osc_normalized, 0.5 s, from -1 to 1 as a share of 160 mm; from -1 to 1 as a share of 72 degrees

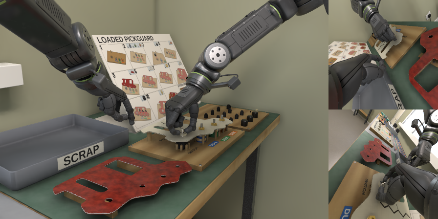R 434 41 31, 1 5 -100, 0 100 5, 7, tips 15 26 90, 15 53 90, 5 37 60, -8 34 53, -18 33 48. L 496 191 66, 13 4 -99, -27 96 0, 0, tips 28 -66 80, 24 -92 102, 5 -33 54, -8 -32 50, -19 -32 46. Base. Camera -68 461 273, 78 -57 -26, -59 -81 1

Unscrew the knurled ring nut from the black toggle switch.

[0.003, 0.011, -0.009, -0.001, 0.003, 0.628, 1.00, 0.004, 0.010, -0.005, 0.002, -0.010, 0.001, 0.000, 0.001, -0.027, 0.001, -0.002, -0.016, 0.000, 0.000, -0.015, 0.000, -0.003, 0.001, 0.000, 0.000, 0.000, 0.99, 0.000, 0.000, 0.000, 0.000, 0.000, 0.000, 0.000, 0.000, 0.000, 0.000, 0.000, 0.000, 0.000, 0.000, 0.000, 0.000, 0.000, 0.000]
